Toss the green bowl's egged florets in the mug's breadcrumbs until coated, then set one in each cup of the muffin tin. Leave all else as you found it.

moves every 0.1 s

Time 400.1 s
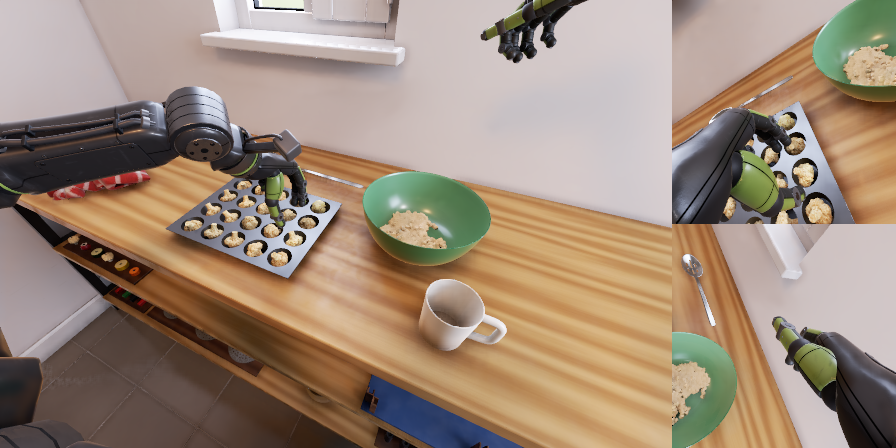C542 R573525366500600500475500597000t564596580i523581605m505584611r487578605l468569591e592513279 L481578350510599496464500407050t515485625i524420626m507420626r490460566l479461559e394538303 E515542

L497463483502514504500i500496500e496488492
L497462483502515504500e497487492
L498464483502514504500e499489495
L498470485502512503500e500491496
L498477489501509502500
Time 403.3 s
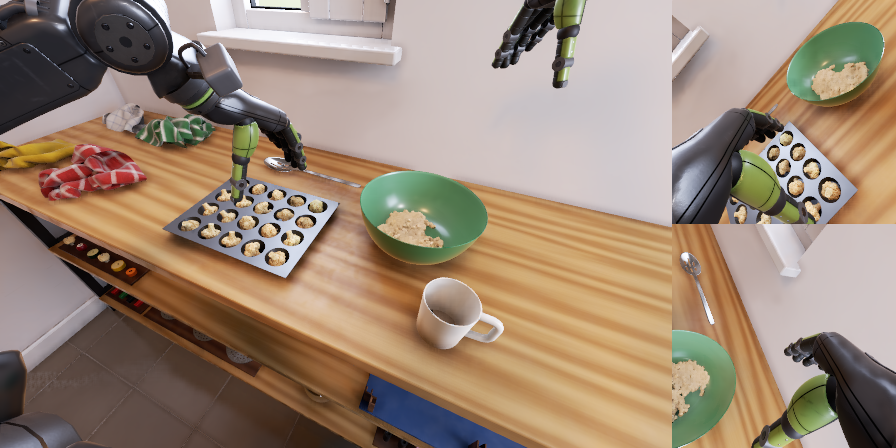C542 R573524366501600500475501597096t515488623i521606624m504606625r488607621l472603603e593513279 L478554339500600500435500424096t515512623i521394624m504394626r488393622l472395602e395530299 E515542

B499471453
B499469450
B499473458
B499484475
hold
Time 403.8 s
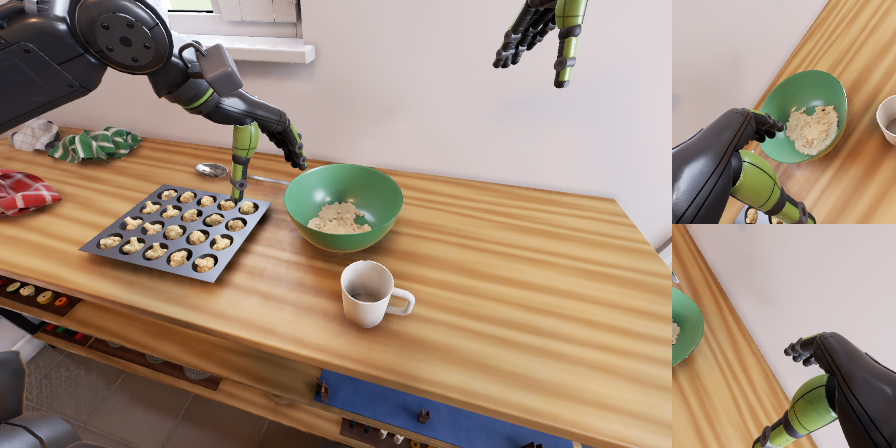C542 R573525366499600500475500597096t515488623i521606624m504606625r488607621l472605602e590513278 L478553339499600500435499424096t515512623i521394624m504394626r488393622l472395602e392530299 E515542

hold
hold
hold
hold
L504498498
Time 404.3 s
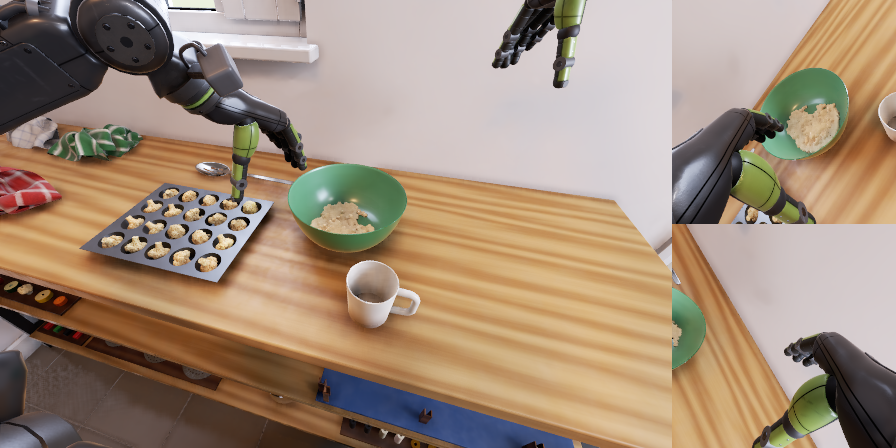C542 R573524366500600500475500597096t515488623i521606624m504606625r488607621l472605602e592513279 L478554339500600500435500424096t515512623i521394624m504394626r488393622l472395602e394530299 E515542

hold
hold
hold
hold
E493500
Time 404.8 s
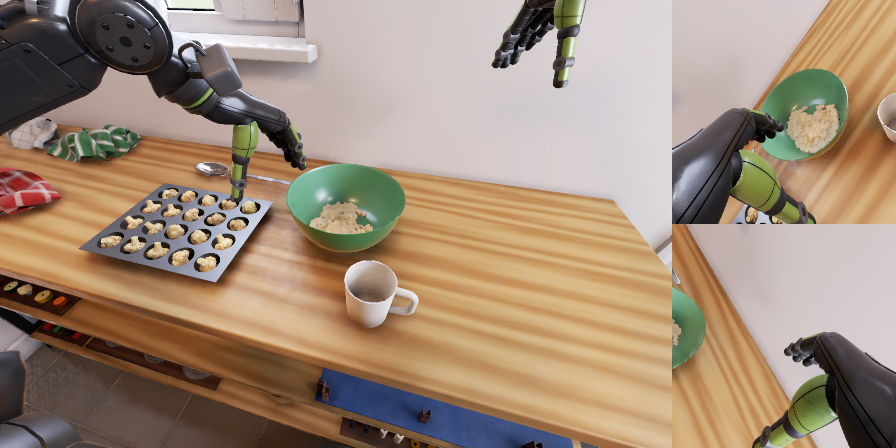C542 R573524366500600500475500597096t515488623i521606624m504606625r488607621l472605602e592513279 L478554339500600500435500424096t515512623i521394624m504394626r488393622l472395602e393530299 E515542

E471501
E442502
E420503
E417504
E437503
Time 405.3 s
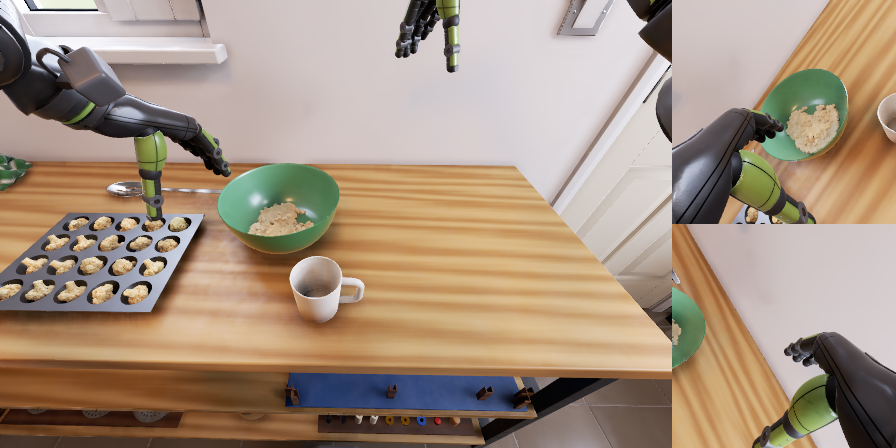C543 R531524381500600500448500585096t515488623i521606624m504606625r488607621l472605602e574513303 L447553328500600500459500409096t515512623i521394624m504394626r488393622l472395602e378530265 E498543

hold
hold
hold
hold
hold
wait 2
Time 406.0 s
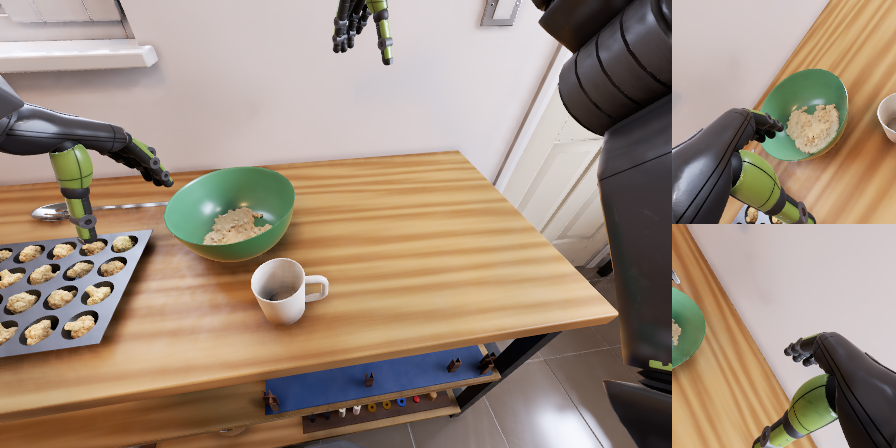C543 R512524384500600500438500578096t515488623i521606624m504606625r488607621l472605602e564513311 L436553320500600500471500404096t515512623i521394624m504394626r488393622l472395602e375530249 E491543

R500501497500499501500 L500500500501501500500
R498504496501498501500t500507501i500492501m500494500r500493500l500496503 L499501502501503500500t500495502i500508502m500505500r500506500l500504502
R496509494501496502500t500513501i500484501m500487500r500487500l500491505 L498502505502506499500t500488501i500517501m500512499r500512500l501509505
R494513491501494502500t500515501i500485501r500487500 L496504508503510499500r500512500
R493516490502493503500t500511500i500488500m500488500r500487500l500490504 L494506510504512499500t500488500i500512500m500511500r500512500
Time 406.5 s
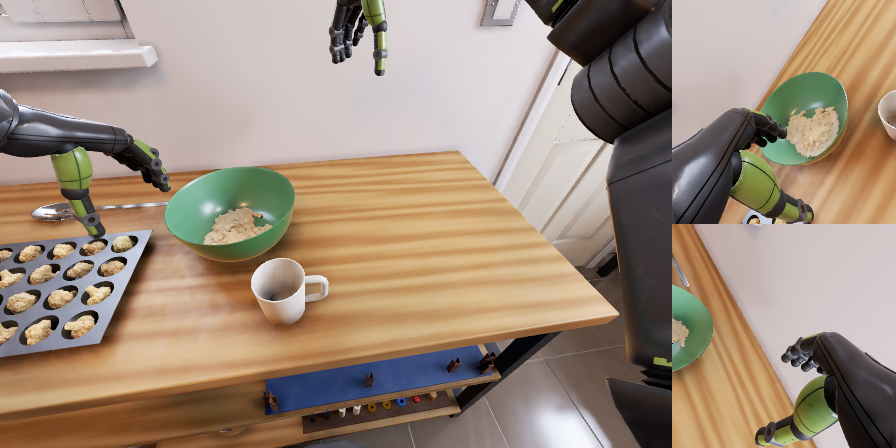C543 R510527382498600501434498575084t515497624i521594625m504598625r488598621l472598606e570516312 L435554322501600502464502407085t515504625i521406626m504402625r488402622l472401605e374532249 E491543

R492517488502492504500t500508500i500488500m500488500r500487500l501489503 L493507512505513498500t499488500i500512500m500512500r500512500l500508503
R492517487502492504500t500508500i500488500m500488500r500487500l501490502 L494507513505514498500t500487500i500513500m500512500r500512500l500509503
R491517488502492503500t500510500i500488500m500488500r500488500l500485501 L493507512505514498500t500487500i500512500m500512500r500512500l500509502
R491518488501491503500t500511500i500489500m500488500r500488500l500488500 L493507512505514498500t500489500m500512500r500512500l500514501
R491518488501491504500t500511500i500495500m500489500r500494500l500489500 L493507513506514498500t500490500i500505500m500512500r500511500l500512500
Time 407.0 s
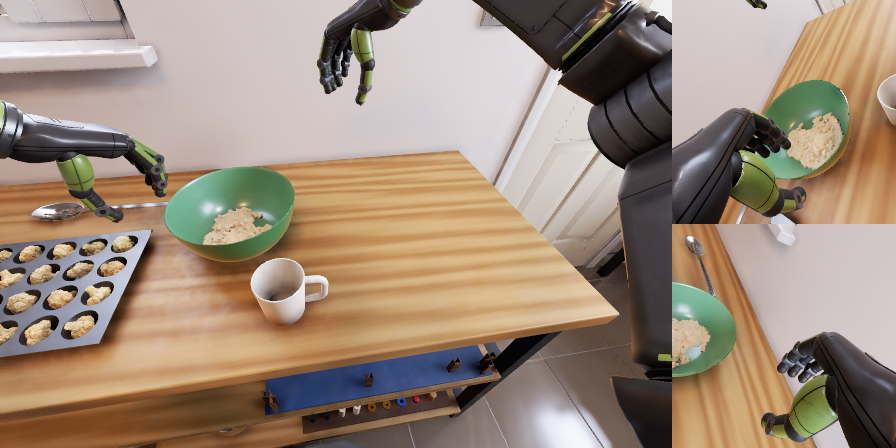C543 R504538375491600504423491563048t515513624i521574625m504578625r488577621l472578609e579524313 L431559330506599510439512421047t515485624i521425625m504421625r488421622l473416610e372539248 E491543

R491518488502492504500t500510500i500496500m500495500r500495500l500496500e512513501 L493507513506515498500t500501500i500501500m500499500l500511500
R491518488502492504500t500503500m500496500r500497500l500498500e511512500 L493507512505515498500t500497500i500505500m500499500
R491518487502491503500t500503500 L493507512505514499500t500497500i500502500m500503500
R492518488502492503500t500502500i500498500 L493508513505514499500t500496500m500505500
R491518488501492504500t501510498i500494499m500497499 L494507513505514498500t500496500m500505500
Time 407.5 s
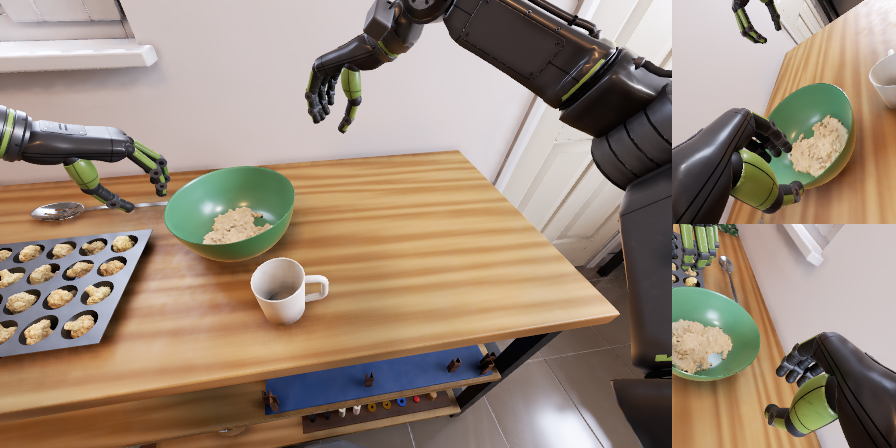C543 R498548369484599506415483549033t515522624i521570625m504570625r488571621l473573609e585531314 L427563338513598517421521443035t515479624i521430625m504428625r488429622l473427610e373543252 E491543

R491518488501492504500t500504500i500498500m500499500 L493508513505514498500t500496500i500502500m500499500e504504513
R491517488502491503500t500499500i500502500m500501500 L493507513505514499500t500499500i499500500m499500500
R492518488502491503500 L493507512505515499500t500499500m500501500
R492518488502492504500m500501500 L493508512505515499500i500499500
R491518488502492504500t500499500 L493507513505514498500
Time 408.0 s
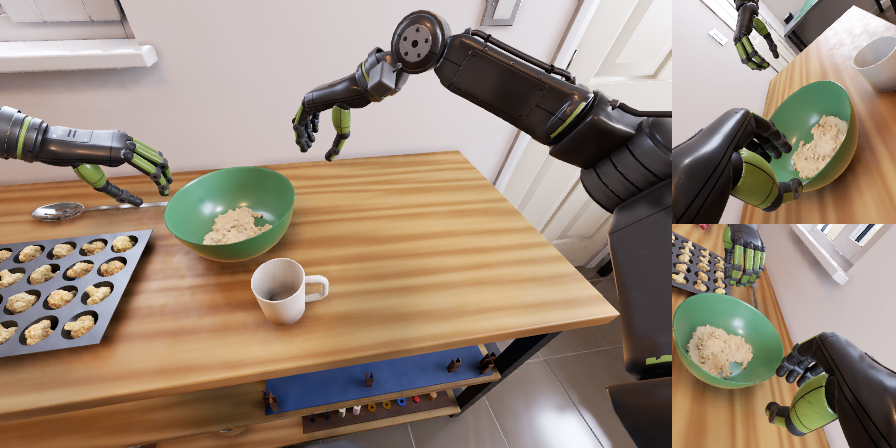C543 R493559363476597506409476534032t515523624i521570625m504571625r488571621l473573609e588540315 L423568346522595521409528469032t515477625i521430625m504429625r488429622l473427610e376547260 E491543

R491518488502492503500 L493507513505514498500
R491518488501492503500 L493507513505514499500
R491518488501491504500 L493507513505514499500
R491517488502491504500e500513501 L493507513505514499500
R492516489502492503500e499511501 L494506512504513499500
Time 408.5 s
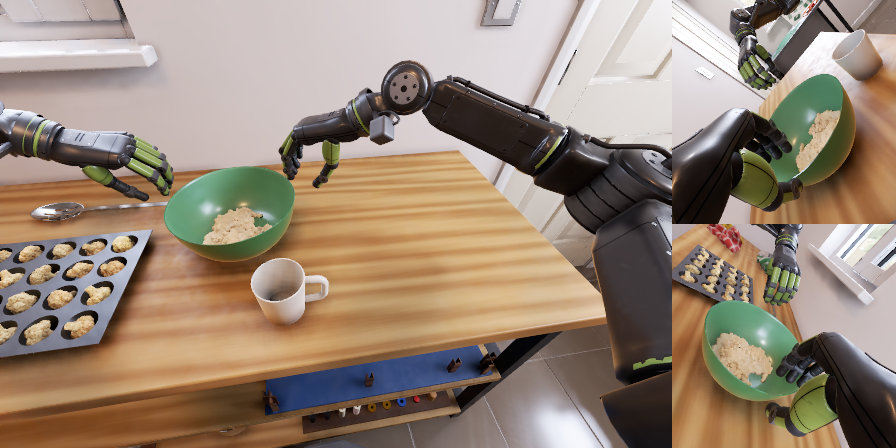C543 R487568357470595505407470520032t515523624i521571625m504571625r488571621l473573609e589548315 L419572353531592522406533495032t515477625i521430625m504430625r488429622l473427610e383550273 E491543

R494514491501494503500 L496505509503510500500
R496510493501496502500 L498503506503507500500
R498505495501497501500 L499501503502504500500
R499502497
hold
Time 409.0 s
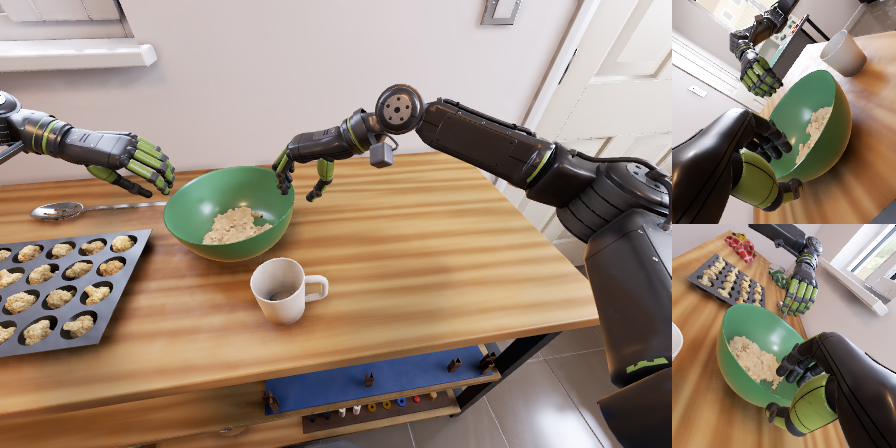C543 R484574353466594504407466511032t515523624i521571625m504571625r488571621l473573609e588552316 L417575357536591522407534510032t515477625i521430625m504430625r488429622l473427610e390550281 E491543

hold
hold
R497508500 L504508501
R493517501 L507517504
R492523501 L509522506500501500500e506507506
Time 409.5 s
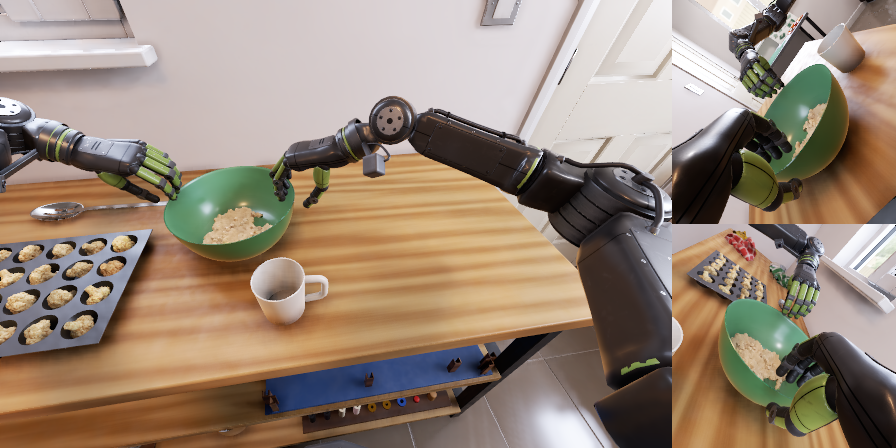C543 R482580354466594504407466511032t515523624i521571625m504571625r488571621l473573609e587555316 L419580359536591522407534510032t515477625i521430625m504430625r488429622l473427610e390552282 E491543

R492523501 L509522505
R493520500 L508519504
R495516499t500505500i500495500m500496500r500495500l500495500 L507515502t500495500i500505500m500505500r500505500l500504500
R497508499 L505507501
Ri500495500m500496500l500495500 Lt500495500i500505500m500505500r500505500l500504500
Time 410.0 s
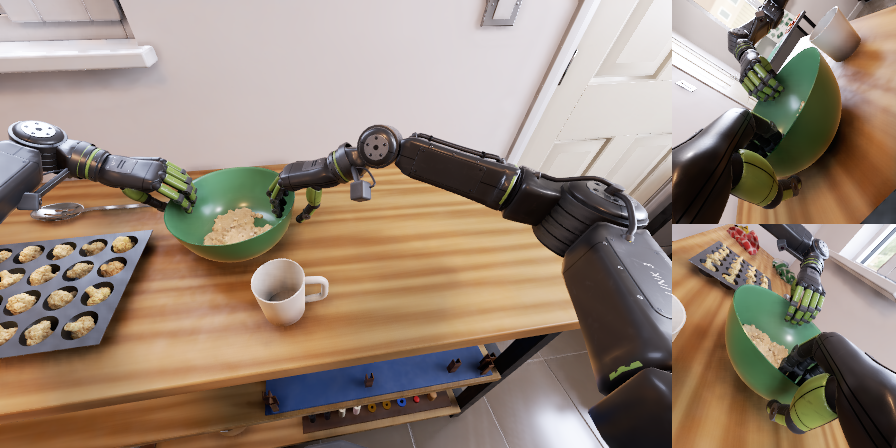C543 R479589354466594504407466511025t515527624i521567625m504567625r488567621l472569609e584560317 L422589361536591522407534511024t515473625i521434625m504434625r488433622l473430610e392556283 E491543

Rt500504500i500495500m500496500r500495500l500495500 Lt500495500i500505500m500505500r500505500l500505500
Rt500504500i500495500m500496500r500495500l500495500 Lt500496500i500505500m500505500r500505500l500505500
Ri500495500m500496500l500495500 Lt500496500i500505500m500505500r500505500l500506500
Rt500504500i500495500m500496500r500495500l500495500 Lt500495500i500505500m500505500r500505500l500501500
Rt500504500i500495500m500496500r500495500l500495500 Lt500495500i500505500m500505500r500505500
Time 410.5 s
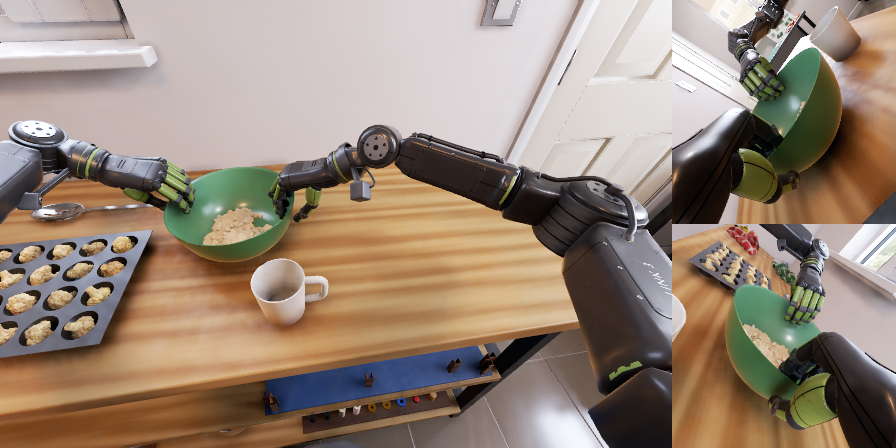C543 R479589354466594504407466511013t515532624i521560625m504561625r488560622l472563609e584560317 L422589361536591522407534511011t515466625i521441626m504441625r488439622l472435610e392556284 E491543

R501499500t500504500i500495500m500496500l501500500 Lt500495500i500505500m500505500r500503500
Rt500504500i500495500m500496500r500495500 Lt500495500i500506500m500505500r500500499
R502499499t500504500i500495500m500496500r500495500l500501500 Lt499495500i500501500m500503500r500500499
R501499499t500504500i500494500m500495500r500495500 Lt499495500m500500499
Rt500504500m500495500r500500499 Lt500497499i499505499m500502499l500501500
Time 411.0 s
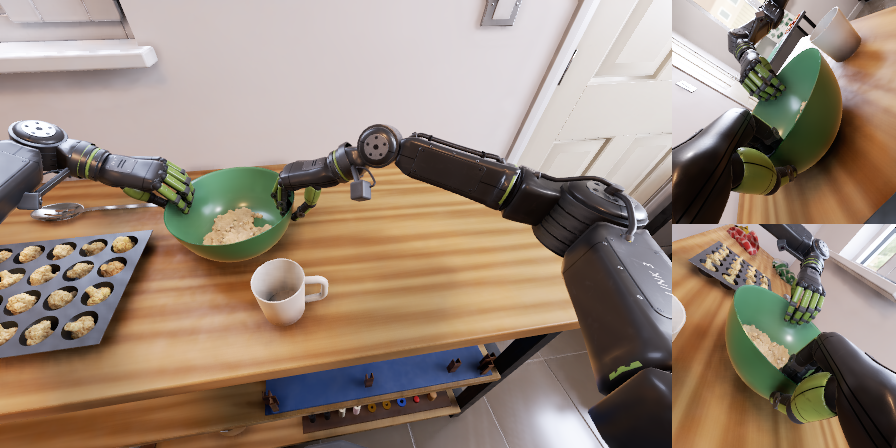C543 R479588355466594504407466511002t515537625i521553626m504555625r487555622l473564610e584560317 L422588361536591522407534511001t515459625i521443626m504444626r488439622l472434610e392556284 E491543

R501497499t500501500i500498499m500495500r500501499 L500498499t501488495i499511497m500505498r500501500l500502499
R501495499t500506498i499494498m500499499r500498499l500498499 L500495499t503477488i499518493m500509496r500503499
R501490499t502518492i499488495m500497497r500497499 L500490499t504470484i499521491m501511495r500504499l500503499
R502485499t504530485i498483492m500494495l500498499 L500484499l500501500
R506481499t504533483i498481491m500492496r501496498l500499500 L504481499i498520491r500504499
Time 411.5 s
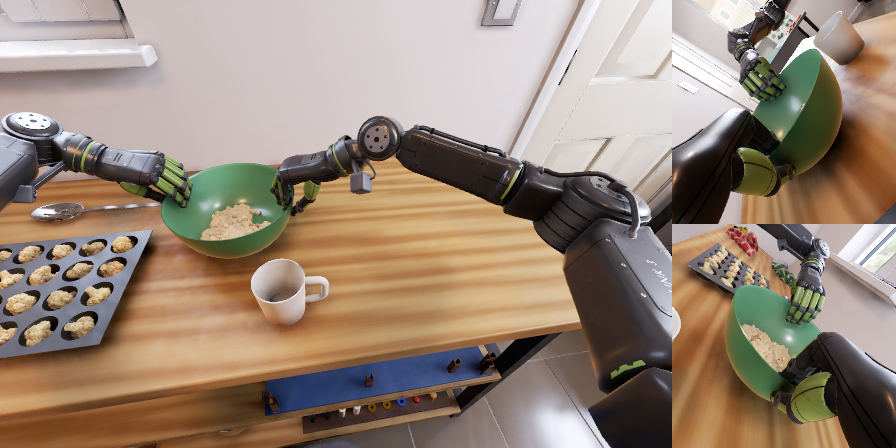C543 R479585354467594504406466511000t515539624i522550626m504553624r487555621l473562609e584558317 L422585361536591522407534511000t515457623i516445626m504446625r487440621l472435609e393555283 E491543

R511480499500500501500 L509481499l500502500
R518483499 L516483499i502520491m500510495
R525487500t505531484l500498500e517495493 L523487499t502471485i496519491
R533491501i498480490m501492496 L531492500
R539494501 L538494501
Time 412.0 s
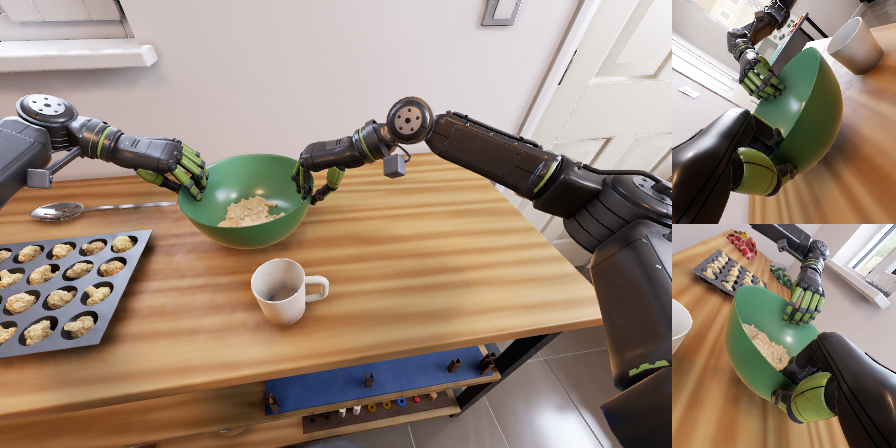C543 R491579355466594504407466510000t515540623i521551626m504553625r488555621l472563609e592556314 L434579361536591522407534511000t517458624i526446626m504446625r487441621l472437609e392553284 E491543

R541497501 L540496501e504497505
R542497501 L541497500e506496505
R543497500 L541497500t500470484i493519491r501504499l501502500e508499508
R543498500 L541498500e510500509
R542497501 L541497500e511499510
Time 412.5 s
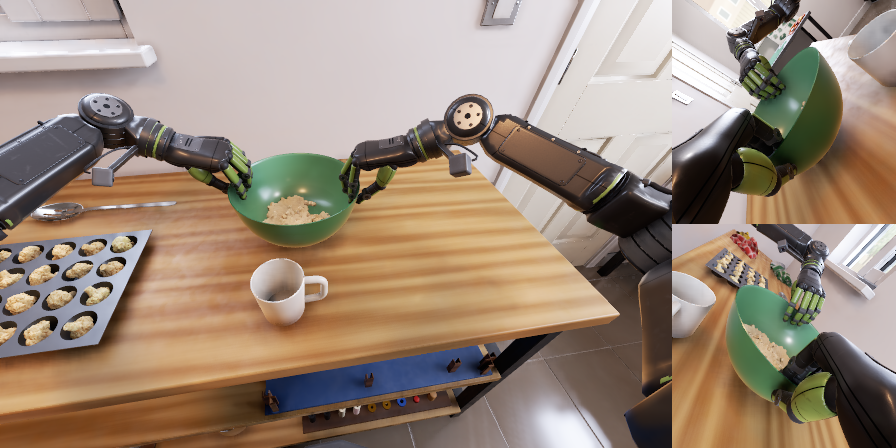C543 R511579356466594504407465510000t515540623i521551626m504553625r488555621l472562609e605558305 L454579362535591521406534511000t516458624i524446626m504446625r488441622l473437609e395553286 E491543

R542497501 L541497500e513497511
R542497500t505530485l500497499 L540497500
R541498500 L540497500t501471485i496521490r500504498
R542498501 L540497501
R541498501e513497485 L540498501e520497511
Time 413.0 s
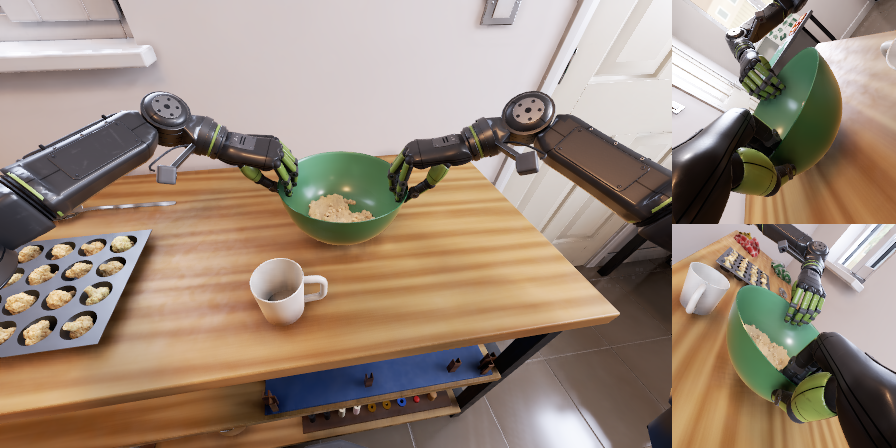C543 R536579357465594504407465510000t515540623i521551626m504553625r488555621l472562609e615559295 L479579363535591521407534511000t515458624i521445626m503446625r488442621l473437609e403552293 E491543

R541497501e512495486 L540497500e520495512
R541497500 L539497500e521496512
R540498500 L539497500e522497511
R540498500 L539497501e526498513
R541498501 L539497501e527498512
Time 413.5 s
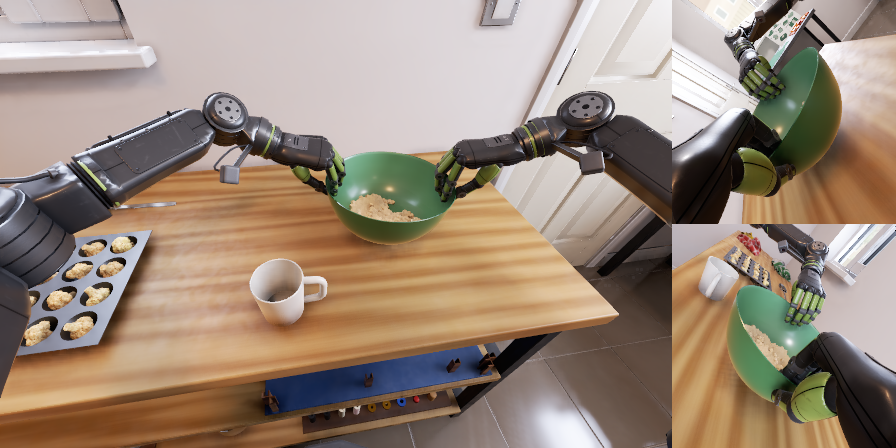C543 R558579358465594504407465510000t515540623i521551626m504553625r488555621l472562609e620558288 L501579364535591521406534511000t514458623i520446626m503446625r488442621l473437609e415551299 E491543

R540497501 L539497501e528496510
R539498500e503501496 L538498501e529497509
R539498500e502497496 L537497500e531499509
R534498500 L533497501e528498507
R527504499499500499500 L526503500i499520491l499502500e523502505
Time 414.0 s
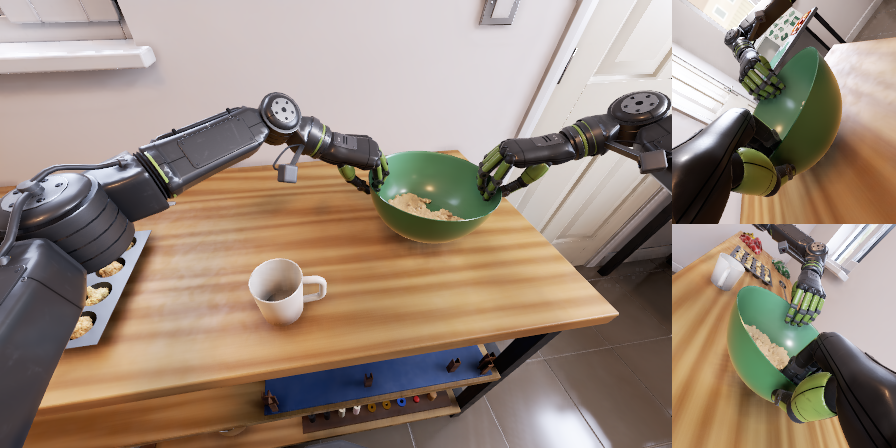C543 R578580358465594504407465510000t515540623i521552626m504553625r488555621l472562609e622557284 L521580364535591521406534511000t514458623i520446626m503446625r488442621l473437609e430549304 E491543

R519506500 L518505500e517502503
R512509500 L510508500e511505502
R505511499 L504510499
R501511499500501500500 L500511499t502472485i497520490l499503499
R499510499 L498510499
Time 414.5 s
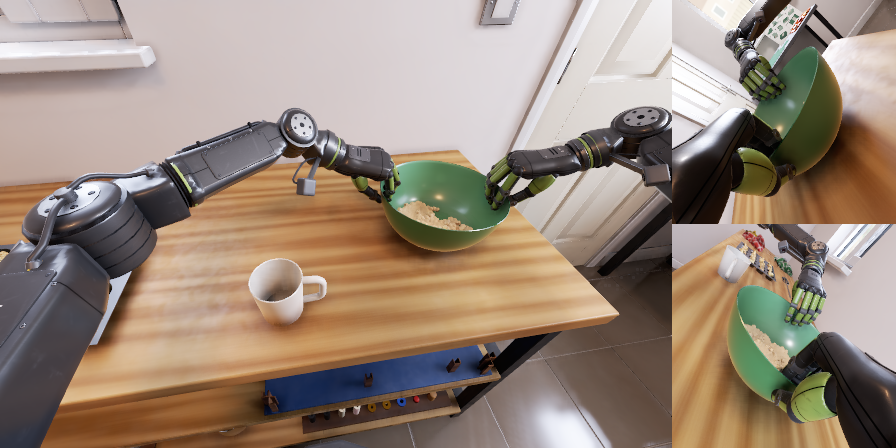C543 R583586359466594503407465510000t515540623i521552626m504553625r488555621l472562609e622558284 L526586364535591521407534511000t515458624i521446626m503446625r488442621l472438609e435552305 E491543

R499507499 L498508499
R499504499 L498504499
R499503499 L497502500
hold
R500502500
L498500500
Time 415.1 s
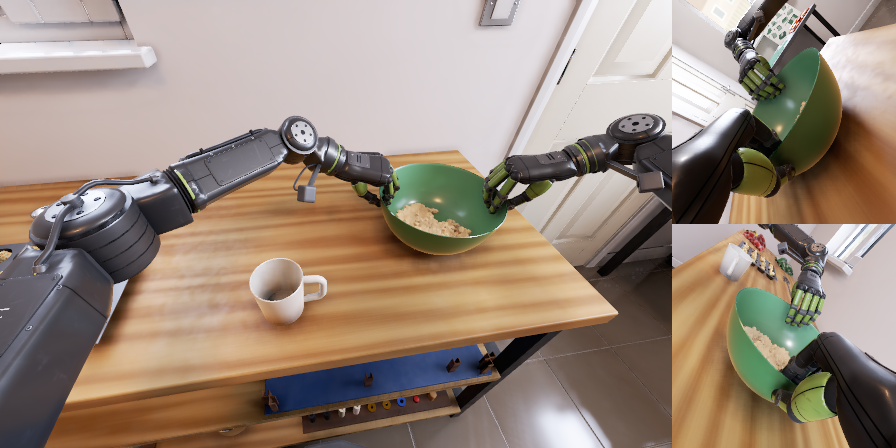C543 R583588359465594504407465510000t515540623i521552626m504553624r488555621l473562609e623559285 L527588365536591522407534511000t514458623i519446626m503446625r488442621l472438609e436554306 E491543

hold
Rt504523490i499484493m501494497r500497499l499498500 Lt503478491i501515494m501507497r500502499l500502500
Rt501508497i500494498m500498499r500499500l500499500 Lt501492497i500505498m500503499r500501500l500501500
Rt500499500i500501500m500501500r500501500l500501500 L498500501t500501500i499499500m500499500r500499500l500499500
Rt500497500i501504500m500503500r500503500l500503500 Lt499503500i498497500m500497500r500497500l500497500
Rt500495500i500505500m500505500r500504500l500503500 L498500500500500500500t500505500i499495500m500495500r500496500
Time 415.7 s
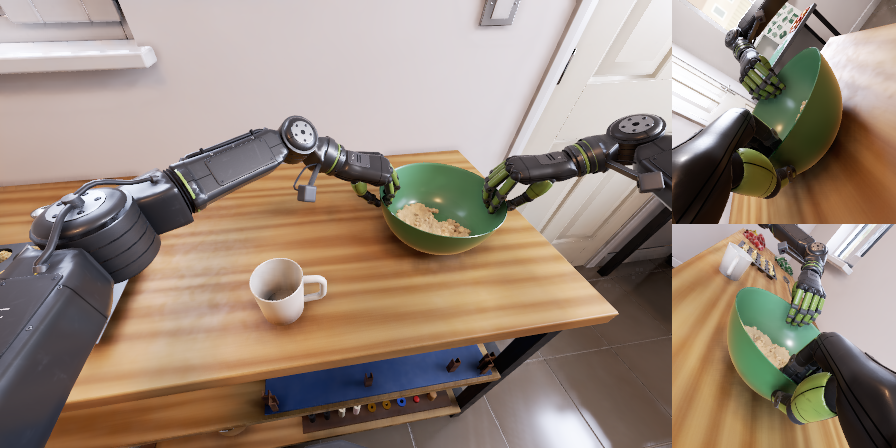C543 R583588359465594504407465510002t515539623i521555626m504556625r488558621l473564609e623559285 L526588365536591522407534511002t514460624i519443626m503444626r487440621l473435609e436554305 E491543

Rt500482500i500516499m500512499r500513500l499511500 Lt500518500i500484499m500486499r500486500l499490500
Rt500485501i500519498m500516500r500514500l499511500 L499499499t501516500i501483498m501485499l499489500
Rt500489501i500513499m500511501l499514499 Li501489500m501489500r500490500l500487499
R498498498i500504500r500504500l500504500 Lt501504500i501498500r500499500l500497500
Rl500497500 Li501502501r500502500l501503500
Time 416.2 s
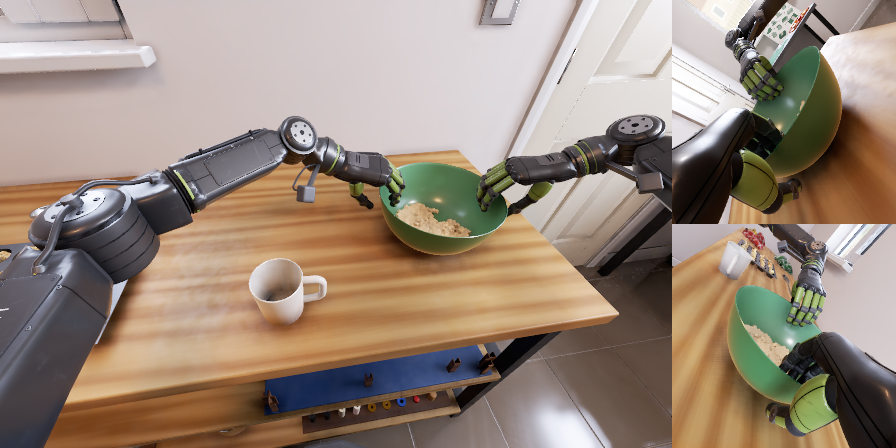C543 R583589359466594504407466511033t514523624i521572625m504571625r488572622l472578609e623559284 L526589365536591522407534511033t515476624i520428625m504429625r487427621l472422609e435554305 E491543

Rm500499500 Lm500501500l500505500
hold
L499499498
hold
R499498499 L499498499
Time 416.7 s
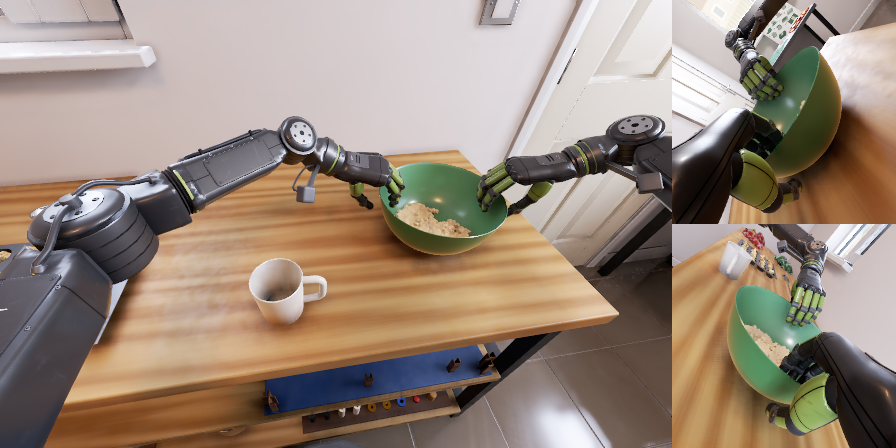C543 R583589359466594503407465511032t515523625i521571625m504570626r488571622l472573609e623559284 L526589365536591522407534511032t515477624i521429626m504430625r487429621l472427609e435554305 E491543

R500494499 L498495498
R502489499 L496490497
R505482498 L493482495
R507475497 L491475493e491483498
R507468498 L490469494
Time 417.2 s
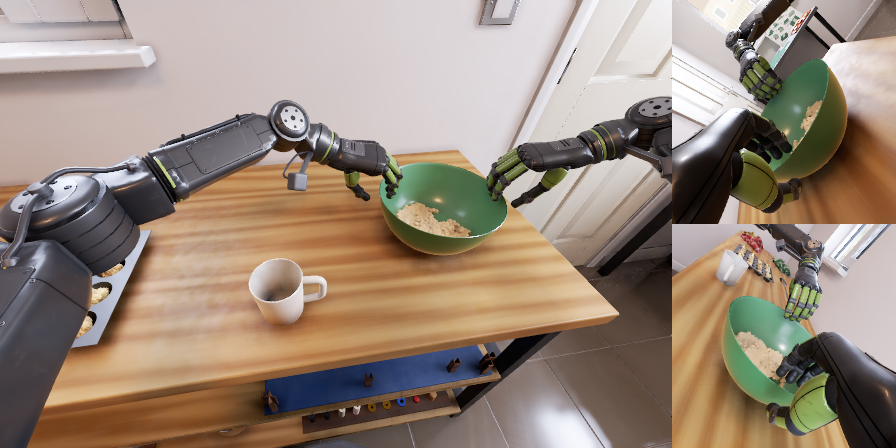C543 R586580358466594504407465511032t515523625i521571625m504570625r488571622l472573609e622557284 L523580363536591522407534511032t515477624i521429626m504430625r487429621l472427609e432550304 E491543

R506463498 L492463495
R503456499 L495457496
R501452499 L497452497e505474497
R500450499 L497450498e509472497
R501454499 L497453498e511474497
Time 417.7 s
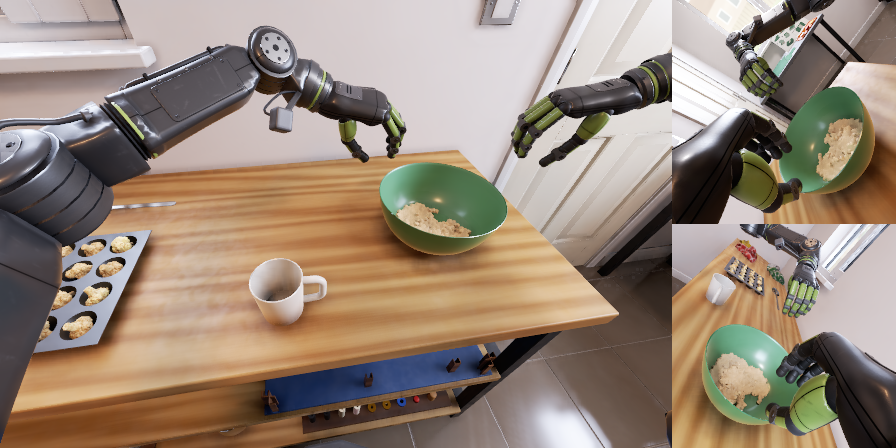C543 R588555358466594504407465510032t515523625i521571625m504570625r488571622l472573609e619550290 L521556362536591522407534511032t515477624i521429626m504430625r487429621l472427609e432537303 E491543

R500464499 L499464498e511483498
R499477499 L499478499e509490499
R499489499 L499489499
hold
hold
hold
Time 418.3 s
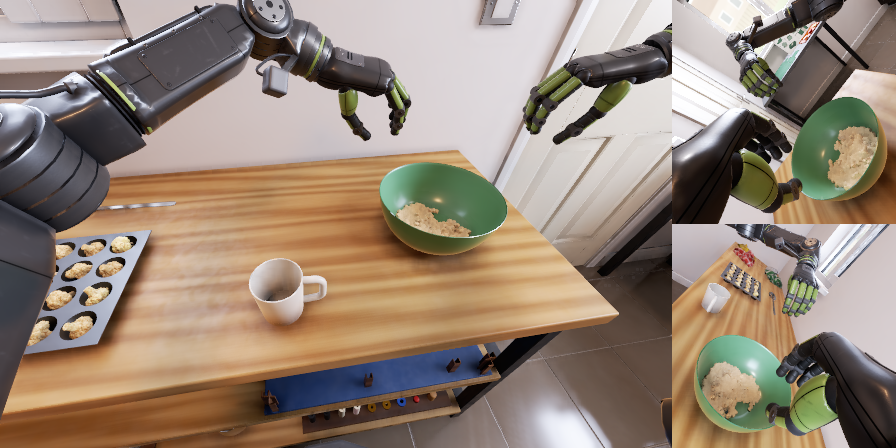C543 R588547358466594504407466510032t515523625i521571625m504570625r488571622l472573609e616545294 L521547361536591521407534511032t515477624i521429626m504430625r487429621l472427609e434531302 E491543

hold
hold
R498498498 L498499499
R497498498 L497499499
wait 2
L499499498
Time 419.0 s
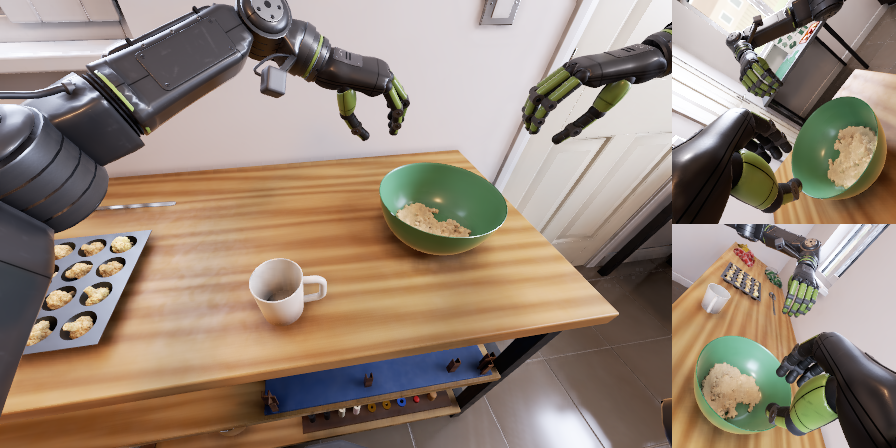C543 R588547358466594503407466510032t515523625i521571625m504570625r488571622l472573609e616545293 L520547361536591521407534511032t515477624i521429626m504430625r487429621l472427609e434531302 E491543

hold
hold
hold
hold
hold
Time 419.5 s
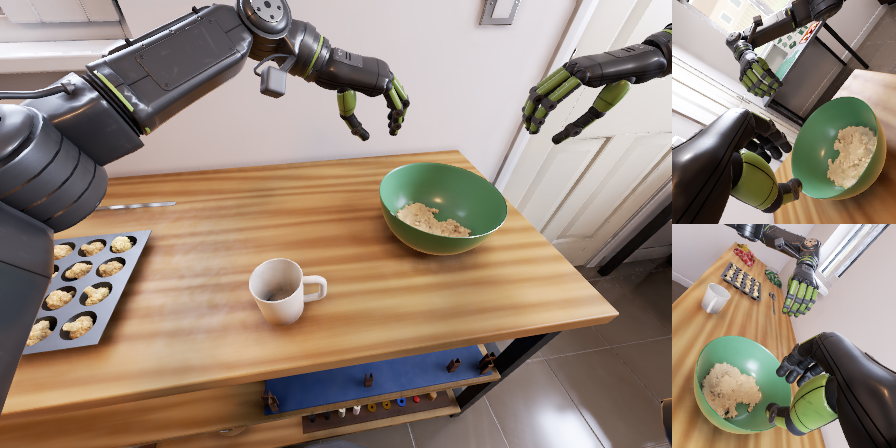C543 R588547358466594503407466510032t515523625i521571625m504570625r488571622l472573609e616545293 L520548361536591521407534511032t515477624i521429626m504430625r487429621l472427609e434531302 E491543

done
